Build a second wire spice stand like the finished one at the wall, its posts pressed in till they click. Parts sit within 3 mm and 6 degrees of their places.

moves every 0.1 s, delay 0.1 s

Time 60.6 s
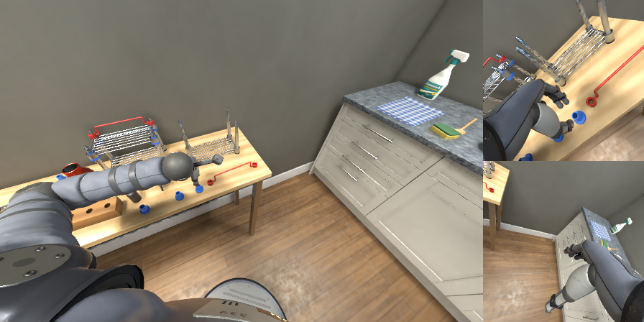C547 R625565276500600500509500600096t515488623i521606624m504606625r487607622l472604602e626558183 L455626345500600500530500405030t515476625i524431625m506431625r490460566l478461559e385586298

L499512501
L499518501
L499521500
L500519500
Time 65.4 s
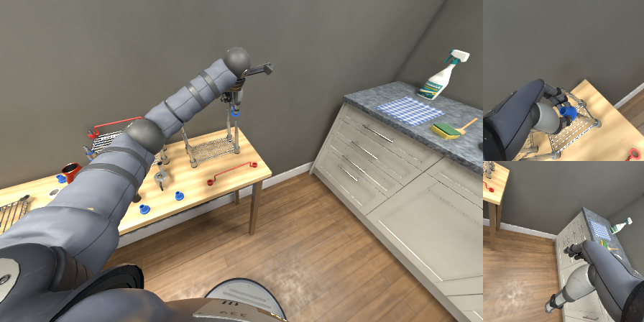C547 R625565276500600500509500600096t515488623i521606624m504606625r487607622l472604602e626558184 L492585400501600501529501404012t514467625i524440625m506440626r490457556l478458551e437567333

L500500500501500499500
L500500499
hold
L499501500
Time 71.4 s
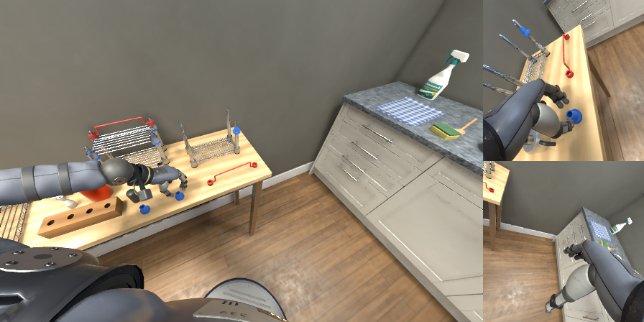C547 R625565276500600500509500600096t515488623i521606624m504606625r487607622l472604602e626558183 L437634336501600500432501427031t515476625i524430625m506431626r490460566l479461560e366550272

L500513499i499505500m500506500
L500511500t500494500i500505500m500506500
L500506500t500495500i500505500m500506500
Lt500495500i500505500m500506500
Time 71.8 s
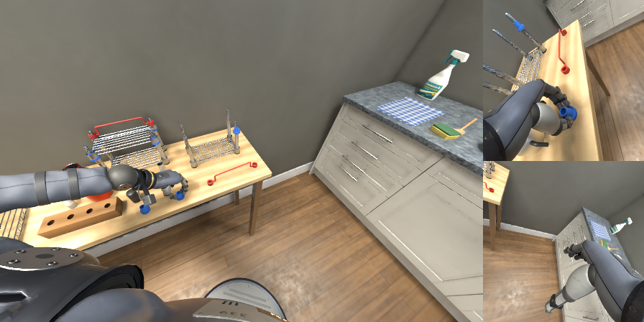C547 R625565276500600500509500600096t515488623i521606624m504606625r487607622l472604602e626558183 L437640336500600500432500427019t515470625i524436625m506437626r490460566l479461560e366554273

Li500505500m500501499
Lt500499499i500505500
Lt500493498i500502499m500504498
Lt501488496i499503498m500508498r500499498l500500498
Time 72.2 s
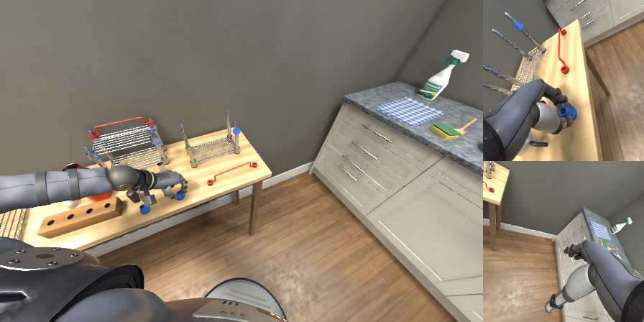C547 R625565276500600500509500600096t515488623i521606624m504606625r487607622l472604602e626558183 L437640336500600500432501427015t515469625i524440626m506438625r490460566l479461560e366554274

Lt501489497m500506498r500500497l501500497
Lt501489497i499504499m500506498r500500497
Lt500488497i499505499r500500497l501499497
L500499500r500500497
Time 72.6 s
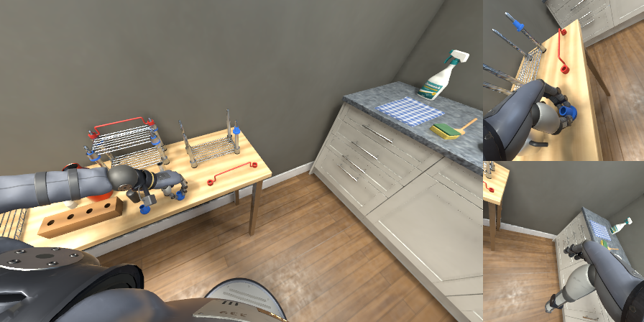C547 R625565276500600500509500600096t515488623i521606624m504606625r487607622l472604602e626558183 L437640336500600500432501427013t516467625i524439625m507440626r490460563l479461557e366554274

L500496500r500500497l500500498
L500491500i499506498m499507497r500500497l500500498
L499484500t500488496l500500498
L499480500t500487496r500499497l500499498
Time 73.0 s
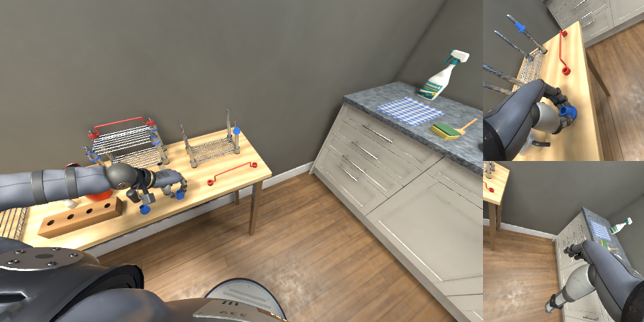C547 R625565276500600500509500600096t515488623i521606624m504606625r487607622l472604602e626558183 L437637336500600500432500427013t516467625i524439625m506440626r490460559l479460554e366553273

L500482500l500499498
L500486500
L500493500i499506498r499499499l500499499
L500498500t501486496
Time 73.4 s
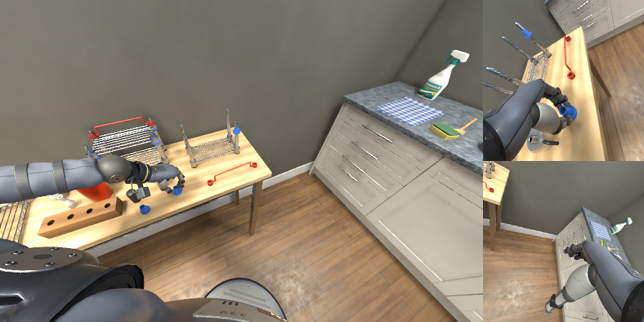C547 R625565276500600500509500600096t515488623i521606624m504606625r487607622l472604602e626558183 L437630336500600500432501427012t515467625i524439625m506440626r490459557l478459552e365548271

Li499507498r499499499
hold
L501499501t501486495m500508497r500498499
L503494504t501485495
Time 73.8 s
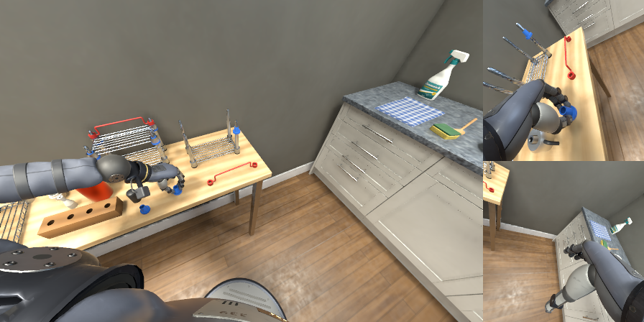C547 R625565276500600500509500600096t515488623i521606624m504606625r487607622l472604602e626558183 L437630336500600500432500427012t515467625i524439625m506440626r490458556l478458551e365548271

L506488509500499500500
L509481516500498500500i498508497
L513474522500498500500
L517466529500497501500
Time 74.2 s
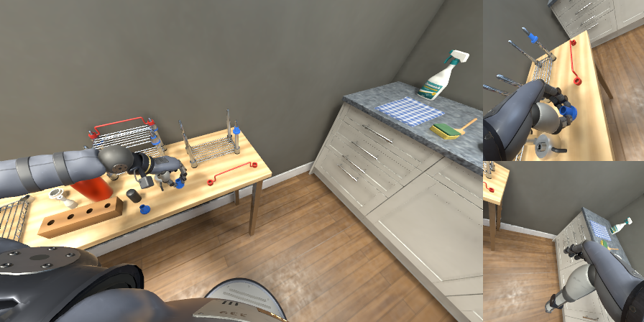C547 R625565276500600500509500600096t515488623i521606624m504606625r487607622l472604602e626558184 L440623342500600500433501425012t515466624i524439625m506440626r490457556l478458551e366551273

L521460534500496501500
L524458539500495500500e519534540
L525458542501495500500e527530547
L526462544501495500500e534525550
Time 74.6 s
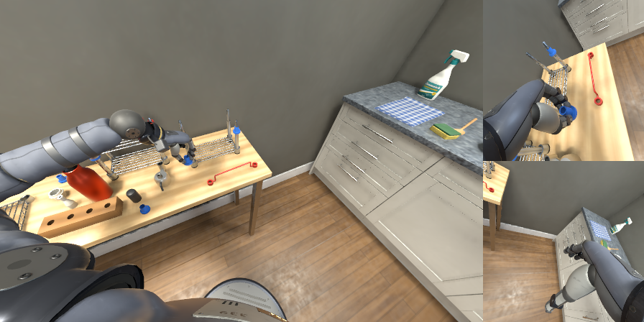C547 R625565276500600500509500600096t515488623i521606624m504606625r487607622l472604602e626558184 L449606357500600500438500421012t515467624i524439625m506440626r490457556l478458551e371564285

L526469544500495500500
L524476542501496501500
L522481541501495501500
L522484545501493500500
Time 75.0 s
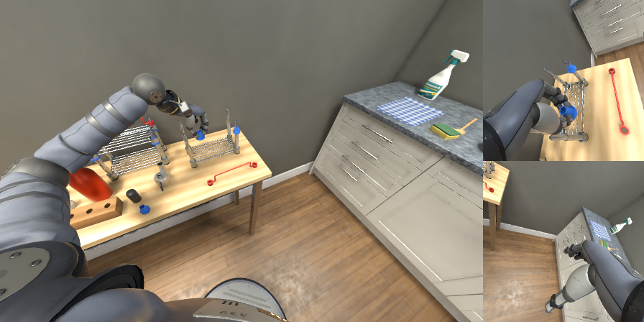C547 R625565276500600500509500600096t515488623i521606624m504606625r487607622l472604602e626558183 L460593376500600501444500417012t515466624i524439625m506440626r490457556l478458551e387573306

L524485550501490500500
L527487555501488500500
L528488557501487500500
L526490554501486501500
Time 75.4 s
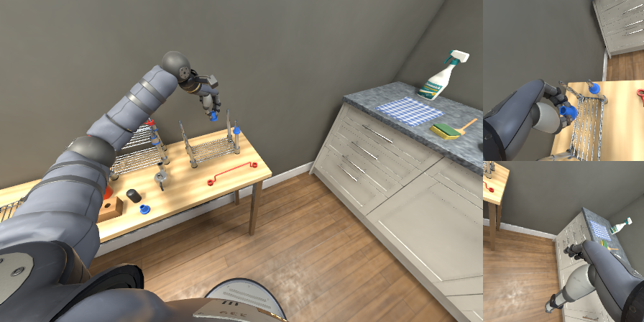C547 R625565276500600500509500600096t515488623i521606624m504606625r487607622l472604602e626558183 L471587399500600500457500410012t515466624i524439625m506440626r490457556l478458551e407572322

L523492549502487501500
L518496541502490500500
L513501532502492500500
L508506522502494500500
